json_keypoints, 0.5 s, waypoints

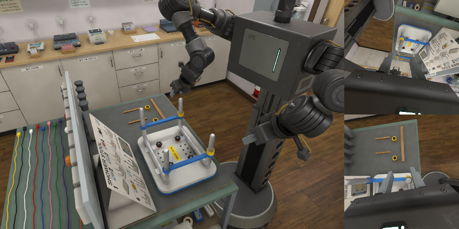R 401 -240 278, -1 -57 -82, -100 1 0, 45. L 459 270 400, -9 -57 -82, 99 -16 0, 45. Base. Camera 937 553 876, -43 -67 -61, -84 54 -1
{"right": {"points": [401.4, -171.4, 376.1, 433.1, -240.2, 277.4, 368.0, -239.7, 277.7]}, "left": {"points": [469.2, 338.3, 498.1, 490.8, 265.0, 400.0, 426.5, 275.1, 399.8]}, "base": [0.0, 0.0, 0.000]}

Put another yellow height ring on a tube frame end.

{"right": {"points": [397.6, -330.2, 254.8, 443.0, -391.3, 156.5, 379.1, -404.0, 156.4]}, "left": {"points": [470.1, 338.6, 497.8, 491.7, 265.4, 399.6, 427.4, 275.5, 399.5]}, "base": [-0.1, 0.0, 0.000]}
